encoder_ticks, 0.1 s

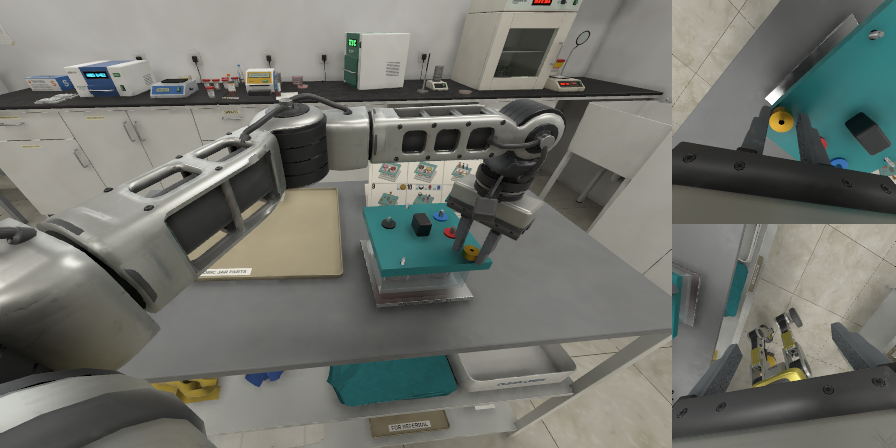R joints 140 57 -100 108 -53 111 -107, 330 -249 360, 0 0 -100, -29 -96 0, 110. L joints 93 7 -89 66 -88 92 -142, 511 1 136, 0 0 -100, 37 93 0, 33. Torso joints 414. Base. Camera 115 44 449, 68 39 -62, 50 -86 0
3641,2691,908,3276,1443,3311,830,110,3105,2127,1034,2802,1049,3097,429,33,414,0,0,2048

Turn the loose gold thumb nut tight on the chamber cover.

3641,2691,908,3276,1443,3311,830,110,3108,2127,1031,2804,1052,3096,748,40,414,0,0,2048
